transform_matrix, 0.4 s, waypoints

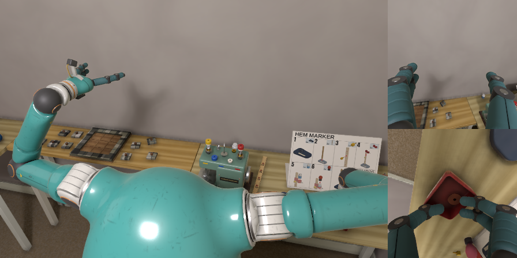R 429 -540 26, 13 -13 -98, 89 46 6, 26, tips 0 -23 129, 12 21 131, -12 20 130. L 416 342 567, 98 -17 -7, -17 -99 -2, 126, tips 0 75 145, 12 -74 147, -12 -74 147. Base. Camera -401 -199 985, 78 22 -59, 24 -97 -4
right matrix: -0.440 0.888 0.134 0.429 0.881 0.456 -0.127 -0.540 -0.174 0.062 -0.983 0.026; gripper: 0.026; thumb: 0.000 -0.023 0.129; index: 0.012 0.021 0.131; middle: -0.012 0.020 0.130
left matrix: 0.066 -0.170 0.983 0.416 -0.028 -0.985 -0.168 0.342 0.997 -0.016 -0.070 0.567; gripper: 0.126; thumb: 0.000 0.075 0.145; index: 0.012 -0.074 0.147; middle: -0.012 -0.074 0.147
base: 0.000 0.000 0.000

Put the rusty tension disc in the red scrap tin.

right matrix: -0.426 0.896 0.123 0.430 0.890 0.440 -0.121 -0.538 -0.163 0.058 -0.985 0.037; gripper: 0.036; thumb: 0.000 -0.029 0.129; index: 0.012 0.027 0.131; middle: -0.012 0.030 0.132
